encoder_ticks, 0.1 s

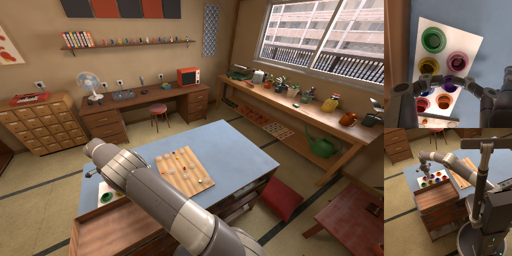R joints -48 61 -14 59 -6 72 -9, 604 474 83, 1 1 -100, 92 40 1, 14, tips 0 -21 158, 30 124 158, 0 17 160, -30 122 160. Torso joints 790. Base. Camera 24 135 853, 77 -20 -61, -25 -97 0
1501,2741,1885,2715,1982,2871,1941,14,0,-21,158,30,124,158,0,17,160,-30,122,160,790,0,0,2048

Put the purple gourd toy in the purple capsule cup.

1493,2656,1879,2878,2011,2774,1975,12,0,-20,158,30,124,158,0,16,159,-30,124,158,790,0,0,2048
